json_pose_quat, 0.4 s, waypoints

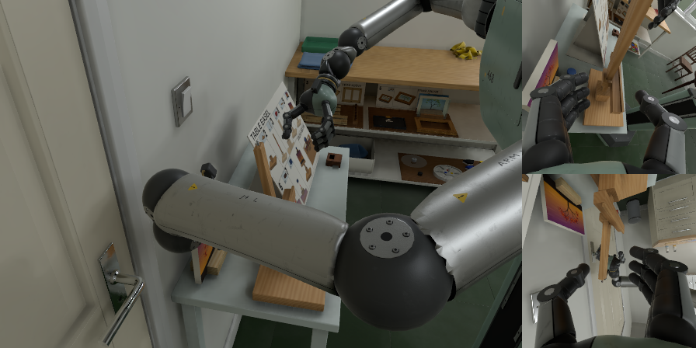R 469 -145 296, 26 84 -49, -95 32 4, 59, tips 0 -39 145, 23 38 147, 0 38 147, -23 38 147. L 548 88 240, -24 -84 -49, -92 5 38, 69, tips 0 50 145, 23 -38 146, 0 -37 146, -23 -37 146. Base. Camera 409 691 727, 16 -83 -54, -98 -19 0
{"right": {"position": [0.469, -0.145, 0.296], "rotation": [0.400, -0.496, 0.705, 0.311], "gripper": 0.059, "thumb": [0.000, -0.039, 0.145], "index": [0.023, 0.038, 0.147], "middle": [0.000, 0.038, 0.147], "ring": [-0.023, 0.038, 0.147]}, "left": {"position": [0.548, 0.088, 0.240], "rotation": [0.461, 0.660, -0.557, 0.205], "gripper": 0.069, "thumb": [0.000, 0.050, 0.145], "index": [0.023, -0.038, 0.146], "middle": [0.000, -0.037, 0.146], "ring": [-0.023, -0.037, 0.146]}, "base": [0.000, 0.000, 0.000]}

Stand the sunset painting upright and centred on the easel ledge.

{"right": {"position": [0.516, -0.155, 0.315], "rotation": [0.468, -0.499, 0.624, 0.378], "gripper": 0.090, "thumb": [0.000, -0.054, 0.145], "index": [0.023, 0.052, 0.147], "middle": [0.000, 0.052, 0.147], "ring": [-0.023, 0.052, 0.147]}, "left": {"position": [0.571, 0.068, 0.222], "rotation": [0.283, 0.686, -0.660, 0.119], "gripper": 0.045, "thumb": [0.000, 0.034, 0.145], "index": [0.023, -0.028, 0.147], "middle": [0.000, -0.027, 0.146], "ring": [-0.023, -0.028, 0.146]}}
